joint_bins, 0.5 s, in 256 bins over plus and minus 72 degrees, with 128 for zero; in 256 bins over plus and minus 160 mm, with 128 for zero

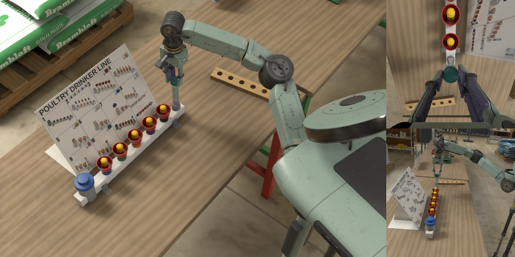R joints 29 113 -82 68 -71 105 -63, 807 77 213, 0 0 -100, 96 26 0, 32. Torso joints 591. Base. Camera -235 739 1528, 50 -35 -79, -58 -82 0

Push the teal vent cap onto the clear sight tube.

129 126 127 131 127 126 129 48 128 128 128 128
